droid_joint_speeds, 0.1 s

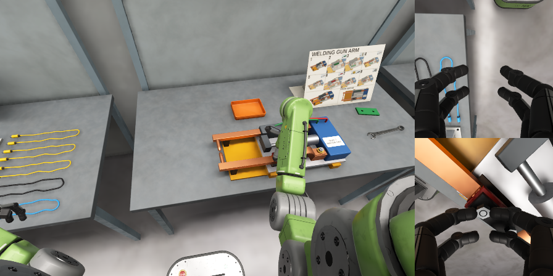R joints 20 -1 42 71 106 153 136, 455 -379 104, -12 -13 -98, 72 -70 0, 15, tips 18 -16 131, 18 15 131, -18 15 131, -18 -15 131. L joints 57 -20 83 51 61 -149 5, 304 534 183, 0 0 -100, -100 0 0, 45, tips 18 31 147, 18 -30 147, -18 -30 147, -18 30 147. Torso joints 795. Base. Head -9 54. Camera 105 -10 800, 57 -9 -81, -15 -99 0

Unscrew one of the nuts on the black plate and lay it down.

[0.00, 0.01, -0.01, -0.01, 0.01, -0.01, 0.01, 0.88, 0.000, 0.000, 0.000, 0.000, -0.030, -0.008, 0.000, 0.002, -0.010, 0.000, -0.002, -0.010, -0.01, 0.00, 0.00, 0.00, 0.00, 0.00, 0.00, 0.64, 0.000, 0.000, 0.000, 0.000, 0.000, 0.000, 0.000, 0.000, 0.000, 0.000, 0.000, 0.000, 0.000, 0.000, 0.000, 0.00, 0.00, 0.00]
